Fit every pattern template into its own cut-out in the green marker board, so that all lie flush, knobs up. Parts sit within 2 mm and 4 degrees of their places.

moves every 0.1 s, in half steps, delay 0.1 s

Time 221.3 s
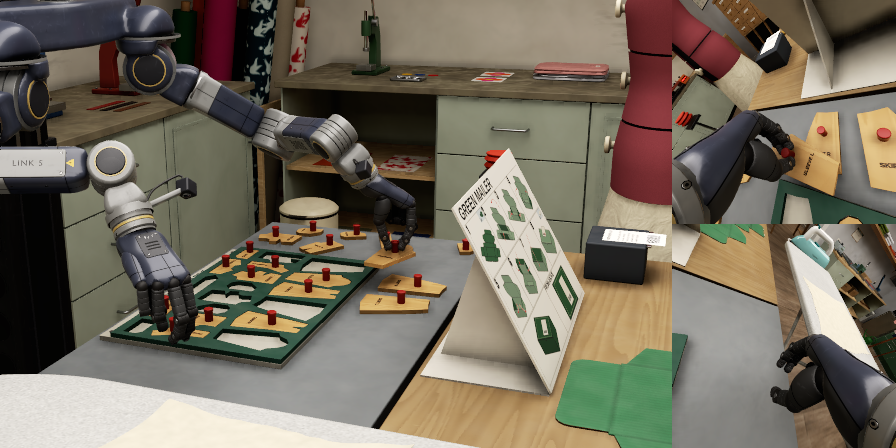C517 R442625543500600500563500422030t515524624i524569625m506569625r490540566l478539560e348571546 L525634662500600500402501480008t515466625i523443626m507444625r490459563l479461557e469594730

L422500400500548500500e506502467
L422500400500548500500e505500461
L424498400498548501500e508496456
L424498400498548501500e508494451
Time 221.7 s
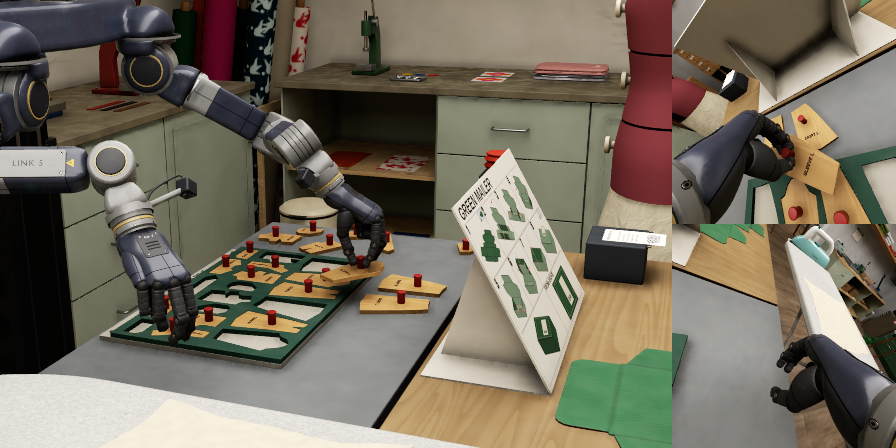C517 R442625543500600500563500422030t515524624i524569625m506569625r490540566l478539560e348571546 L508634640501600500401501516008t515466625i523443626m507444625r490459563l479461557e470595723

L424496401498546501500e505494448
L423496402496546500500e502494447
L423494404493548499500e501494450
L423494404491548495500e499494451
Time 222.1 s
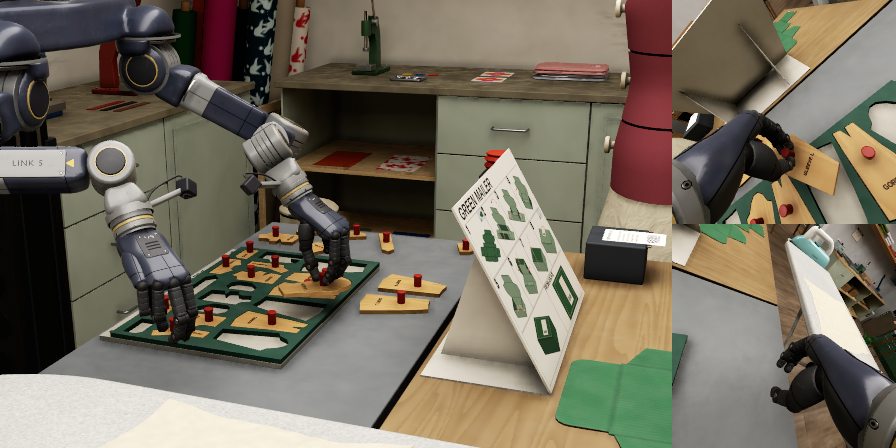C517 R442625543500600500563500422030t515524624i524569625m506569625r490540566l478539560e348571546 L492634617500600499413501550008t515466625i523443626m507444625r490459563l479461557e471593712

L425494403489548494500e496494450
L424498406489546494500e494496448
L432508415489542494500e489500453
L445520430490534496500e486504462
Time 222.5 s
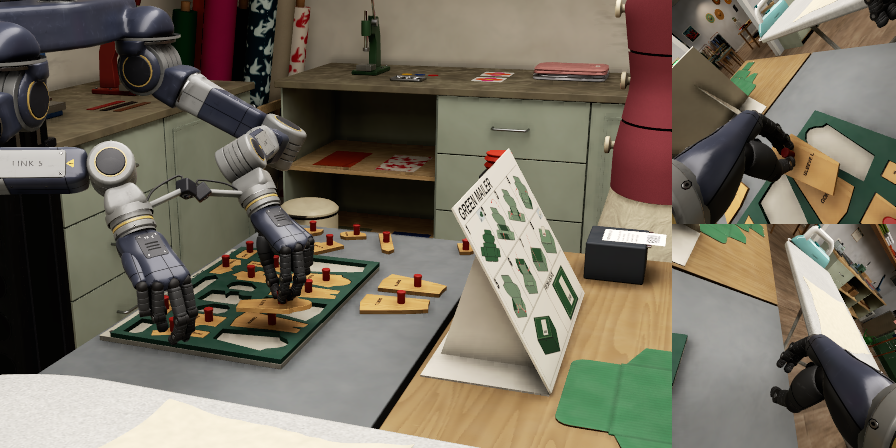C517 R442625543500600500563500422030t515524624i524569625m506569625r490540566l478539560e348572546 L475634596503600491437509577008t515466625i523443626m507444625r490459563l479461557e470592700

L465524456492522497500
L481522480495512498500
L493512494
hold
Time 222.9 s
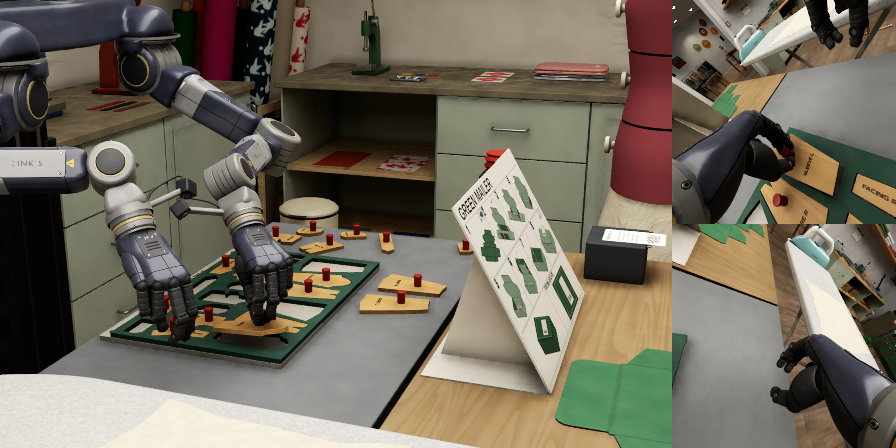C517 R442625543500600500563500422030t515524624i524569625m506569625r490540566l478539560e348571546 L468639586504599487449513585008t515466625i523443626m507444625r490459563l479461557e468593694

hold
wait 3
L500498504
hold
hold
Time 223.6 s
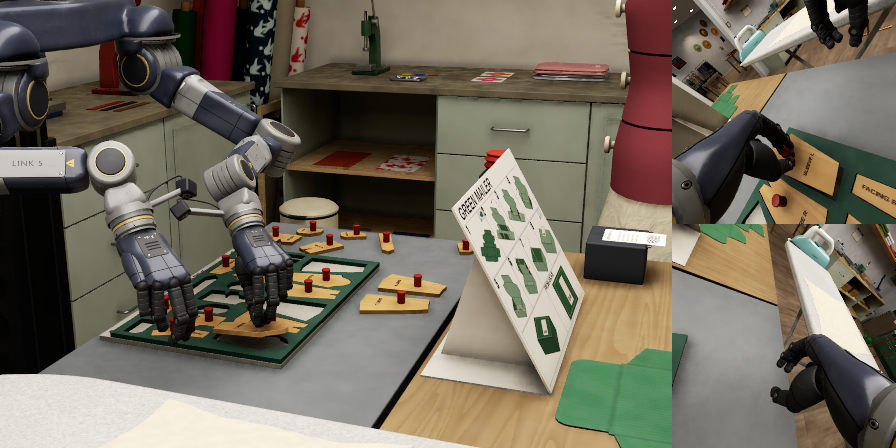C517 R442625543500600500563500422030t515524624i524569625m506569625r490540566l478539560e348571546 L469639587504599486449514585008t515466625i523443626m507444625r490459563l479461557e467594694

hold
L500504500500504500500
L500508500503506501500
L501510502
L499508503
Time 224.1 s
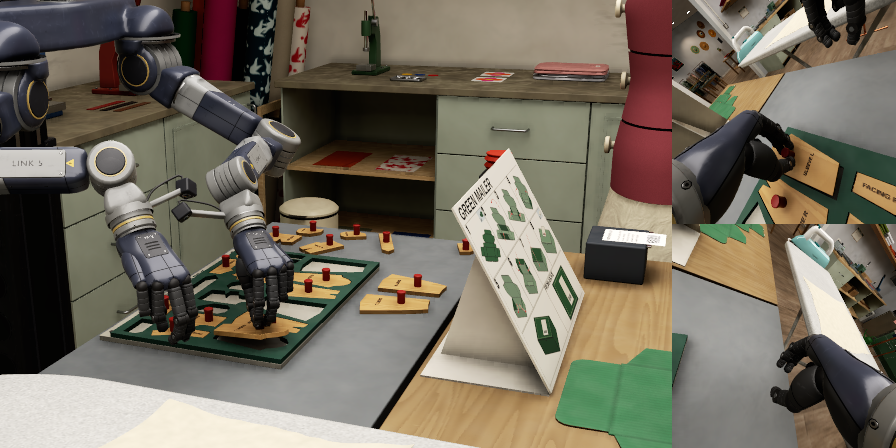C517 R442625543500600500563500422030t515524624i524569625m506569625r490540566l478539560e348571546 L469640586503599487451513586008t515466625i523443626m507444625r490459563l479461557e468593694

L496506506
L495502509502500499500
L497508503510500502500
L501514497518500506500
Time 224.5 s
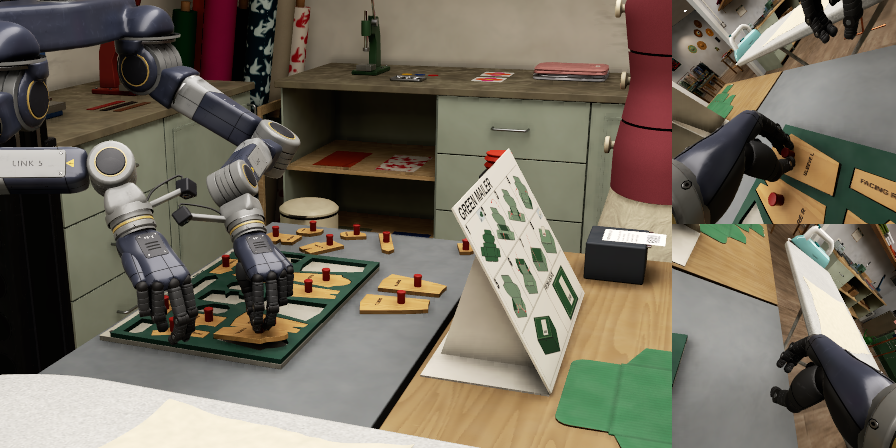C517 R442625543500600500563500422030t515524624i524569625m506569625r490540566l478539560e348571546 L468641587503599488451512586008t515466625i523443626m507444625r490459563l479461557e467594694

L502514495519500505500
L500512496515500505500
L499506498508500503500
hold
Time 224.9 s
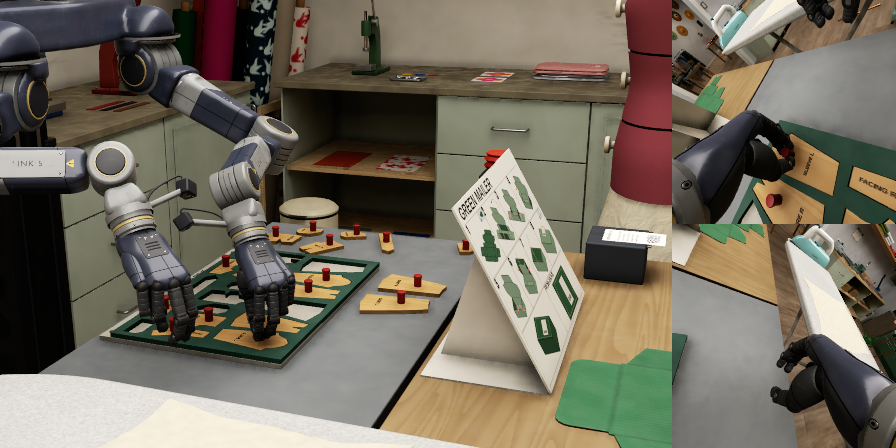C517 R442625543500600500563500422030t515524624i524569625m506569625r490540566l478539560e348571546 L469645586499600501451499587008t515466625i523443626m507443625r490459563l479461557e467591688

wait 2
L499498503r500500499l500500499
Lt500499500i500501500m500501500
Lt500501500i500499500m500499500r500500501l500500501
Lt500502500i500498500m500498500r500500501l500500501
Lt500503500i500496500m500496500
L501496502t500504500i500495500m500495500
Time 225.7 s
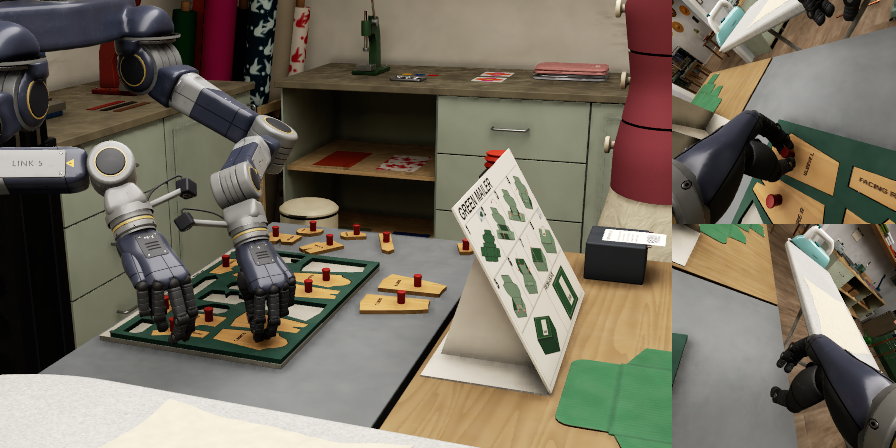C517 R442625543500600500563500422030t515524624i524569625m506569625r490540566l478539560e348571546 L469645586499600502451498587010t515468625i524442626m507443625r490459564l479461558e467590687

L505486507499496498500t500509500i500489500m500489500r500500501l500500501
L514474514499492498500t500506500i500491500r500500502
L536462530500480500500l500500501e518482516
L559456547500466500500i500499500
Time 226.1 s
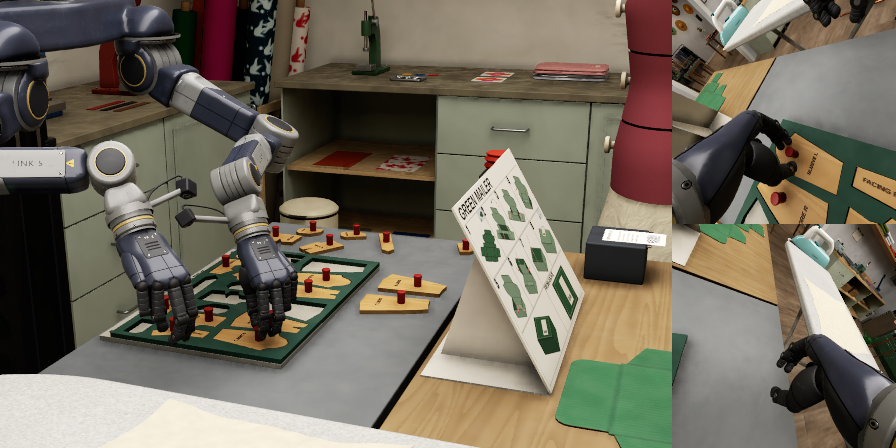C517 R442625543500600500563500422030t515524624i524569625m506569625r490540566l478539560e348571546 L470642587499600501449498586028t515475625i524432626m507432625r490459565l478461558e467590688

L577466561500454500500l501500501
L589478569499448498500
L593490572501446497500e511496532
L593496572502446499500e510494528
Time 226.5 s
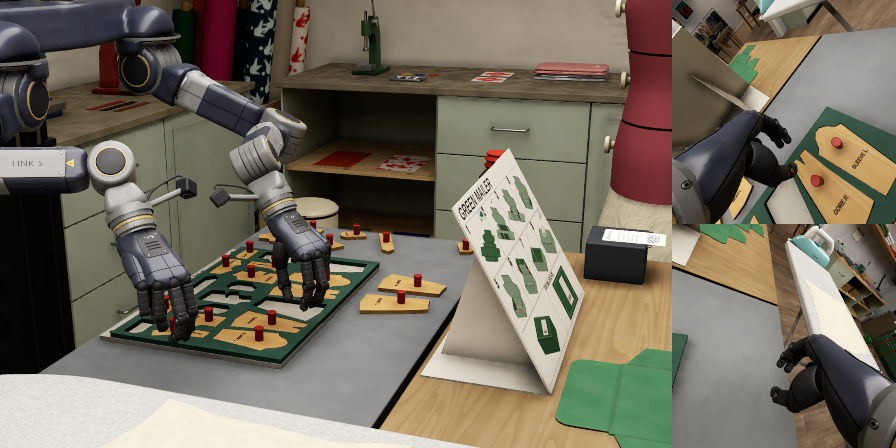C517 R442625543500600500563500422030t515524624i524569625m506569625r490540566l478539560e348572546 L486635599499600501424499565030t515476625i524431626m507430625r490459566l479461559e471588696

L593498574499446498500e507496523
L593500574499446498500e506498519
L593500572499446498500e505494511
L590500571499448498500
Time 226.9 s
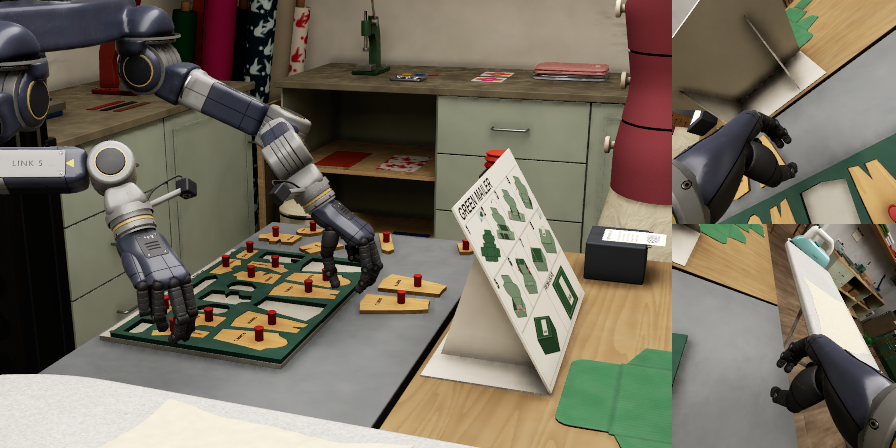C517 R442625543500600500563500422030t515524624i524569625m506569625r490540566l478539560e348572546 L507635615499600500404499529030t515476625i524431626m507430625r490459566l479461559e473587702

L581508564500454500500
L568520554500460500500
L543522536501474497500
L521520519501486497500
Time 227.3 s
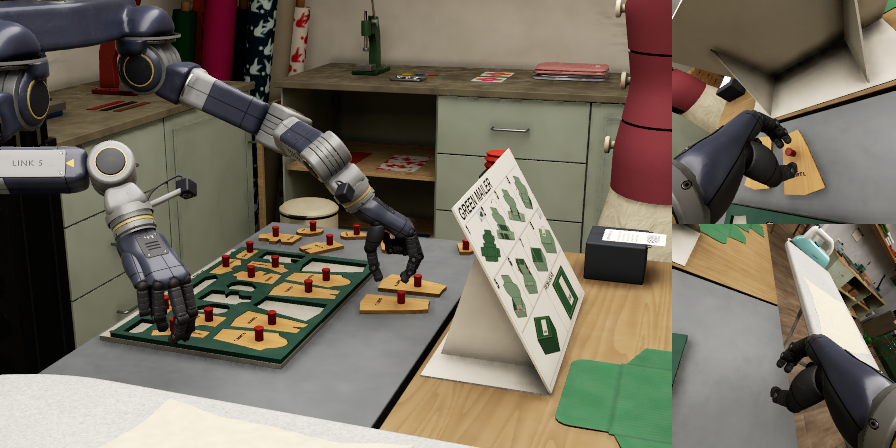C517 R442625543500600500563500422030t515524624i524569625m506569625r490540566l478539560e348571546 L525637628499600500400499494030t515476625i524431626m507430625r490459566l479461559e473587702

L506512508
hold
L499498503
hold
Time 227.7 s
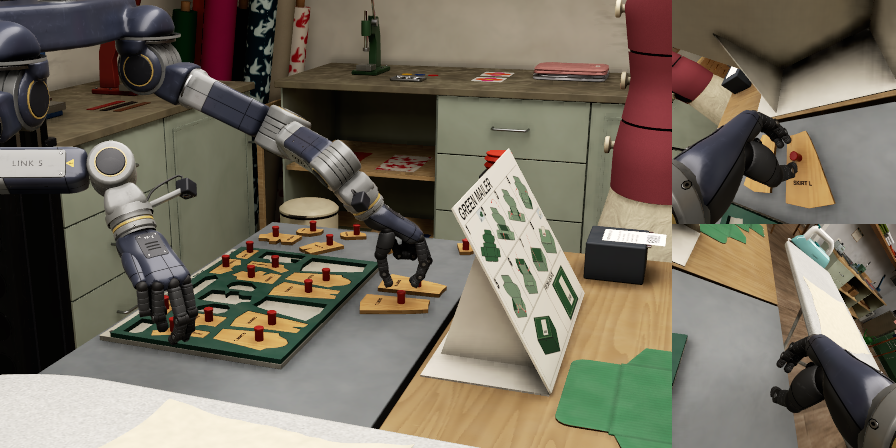C517 R442625543500600500563500422030t515524624i524569625m506569625r490540566l478539560e348571546 L528640630500600500401500487030t515476625i524431626m507430625r490459566l479461559e473588702

L499500503t500495500i500506500m500505500
L499506503t500494500
L498512501t500494500i500507500m500505500
L498518501t500495500i500507500m500506500
L499524503t500495500i500507500m500505500
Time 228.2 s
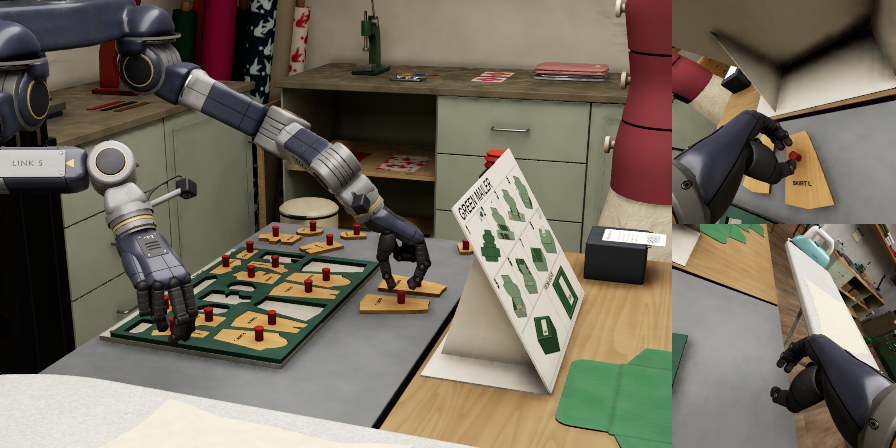C517 R442625543500600500563500422030t515524624i524569625m506569625r490540566l478539560e348571546 L528641631500600500401500488019t515470625i524437626m507435625r490459566l479461559e472588701

L499522503t500495500i500507500m500506500
L499516503i500507500m500506500e501500497
L499510503t500498499i500503499m500501499
Lt500496499i499502499m500501499r500500499l500500499
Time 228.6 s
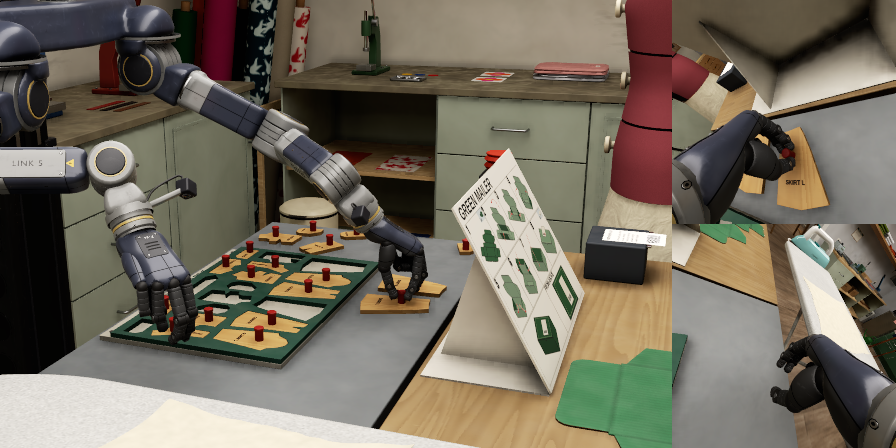C517 R442625543500600500563500422030t515524624i524569625m506569625r490540566l478539560e348572546 L528646630500600500401500488008t515466625i524445627m507442626r490459566l479461559e472589701

Lr500500498l500500498
hold
Li500502499r500500498l500500498
L498498505
L496488510
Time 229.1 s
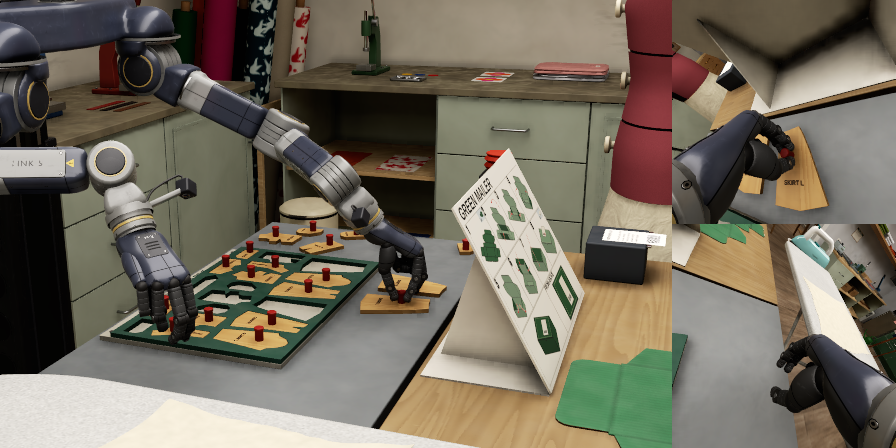C517 R442625543500600500563500422030t515524624i524569625m506569625r490540566l478539560e348572546 L528647630501600500401501488007t515466625i524445626m507442625r490459564l479461557e472589701

L489474520
L473456544498502501500
L457448570500504500500
L444454590503506501500e495510597
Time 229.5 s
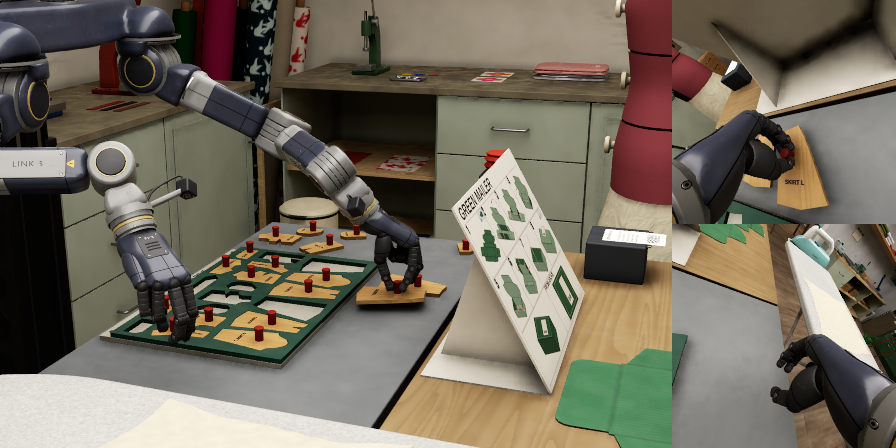C517 R442625543500600500563500422030t515524624i524569625m506569625r490540566l478539560e348572546 L525641635500600500401500488007t515466625i524445626m507442625r490459563l479461557e473590708

L436464602505506502500e486512601
L432480606509506505500e478514598
L433494604512506508500e471514588
L441510594512506508500e468514574
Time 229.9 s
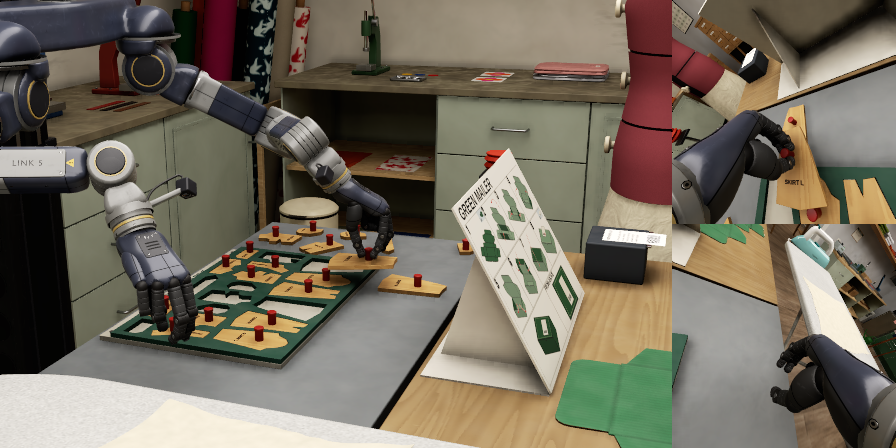C517 R442625543500600500563500422030t515524624i524569625m506569625r490540566l478539560e348572546 L513634656500600503400500492007t515466625i524445626m507442625r490459563l479461557e470593729

L451522579514504507500e469512561
L465526551511502506500
L480522526508502503500
L493514509
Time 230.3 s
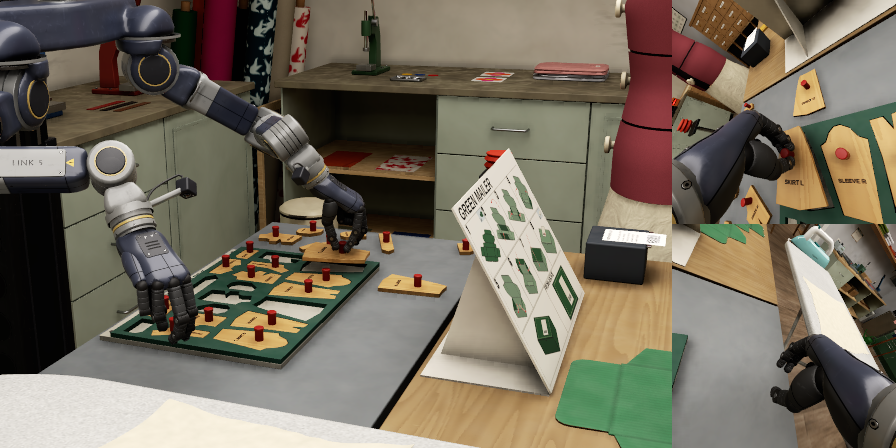C517 R442625543500600500563500422030t515524624i524569625m506569625r490540566l478539560e348571546 L502637673495599512400496495007t515466625i524445626m507442625r490459563l479461557e463596743

L499504503501500502500
hold
L499498503
hold
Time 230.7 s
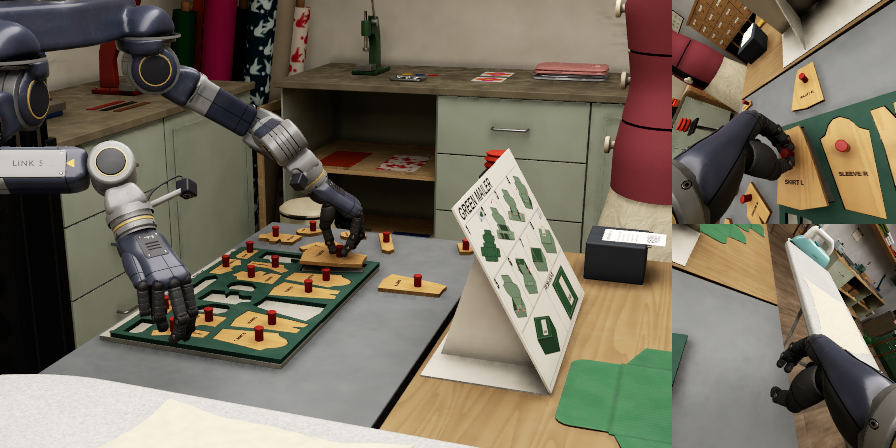C517 R442625543500600500563500422030t515524624i524569625m506569625r490540566l478539560e348571546 L501639674494599513400495496007t515466625i524445626m507442625r490459563l479461557e462596743

L499502498506498504500
L498506496511496506500
L498508496
L499508498
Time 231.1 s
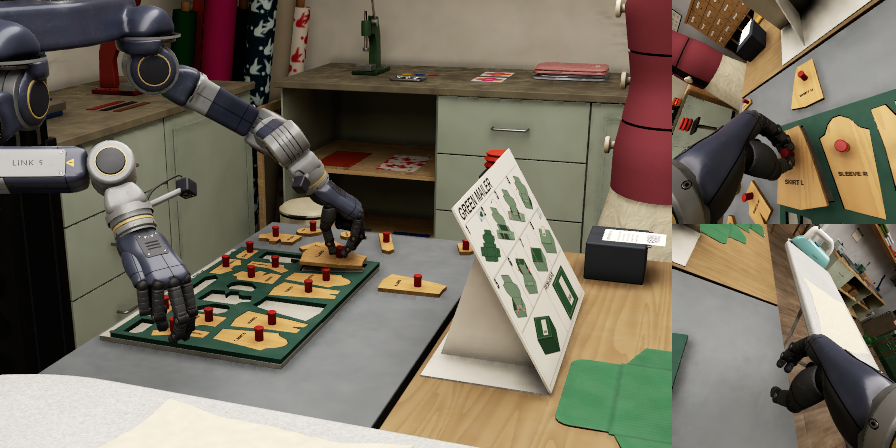C517 R442625543500600500563500422030t515524624i524569625m506569625r490540566l478539560e348571546 L501640673491598517400492494007t515466625i524445626m507442625r490459563l479461557e464596740

L499506498500500500500t501496498
L501502497
L501506502490500496500
L499512507481500491500
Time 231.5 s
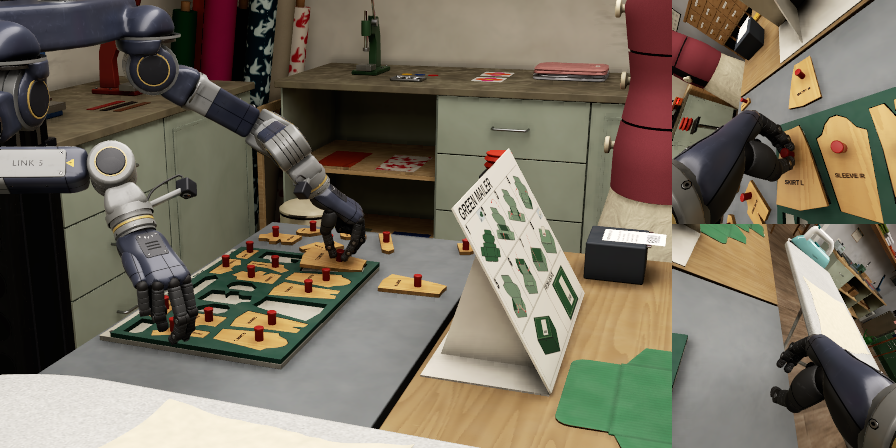C517 R442625543500600500563500422030t515524624i524569625m506569625r490540566l478539560e348571546 L501641673491598518401492494007t515465624i524445626m507442625r490459563l479461557e464596739

L496514510481500491500
L495510509487500495500
L496504506492500497500
hold
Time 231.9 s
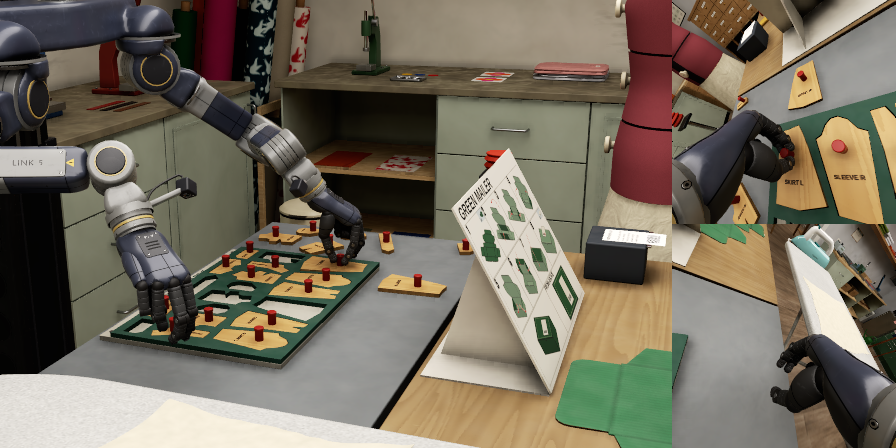C517 R442625543500600500563500422030t515524624i524569625m506569625r490540566l478539560e348571546 L501644674496600506400497494007t515465624i524445626m507442625r490459563l479461557e458600746

hold
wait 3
L498500501
hold
hold
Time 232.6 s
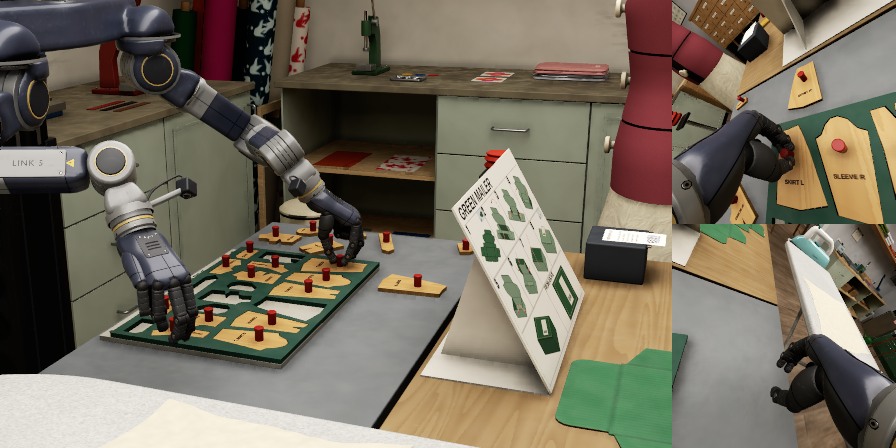C517 R442625543500600500563500422030t515524624i524569625m506569625r490540566l478539560e348571546 L501644674497600505400497494007t515465624i524445626m507442625r490459563l479461557e457601746

hold
Lt500498500i500501500
L498498501t500501500i500500501m500501500
Lt500501500i500498500m500498500
Lt500503500i500497500m500497500
Lt500504500i500496499m500495500
L497496503t500508500i500488500m500492500r500500501l500500501
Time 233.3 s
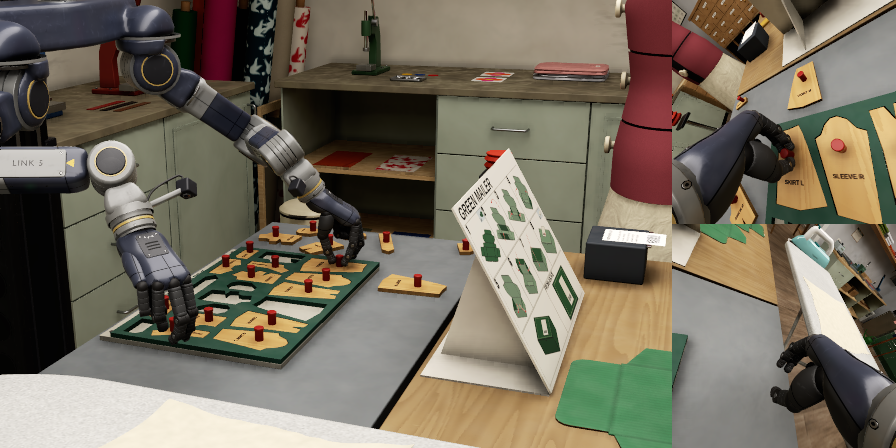C517 R442625543500600500563500422030t515524624i524569625m506569625r490540566l478539560e348571546 L501644673497600505400497494011t515467624i524444626m507440625r490459563l479461557e457601746

L498488512500496500500i500488500m500492500r500500502l500500502e504492505
L497476525500492500500e503490512
L491466558500482500500r500500502l500500502e485494532
L486464590499472498500e464498550
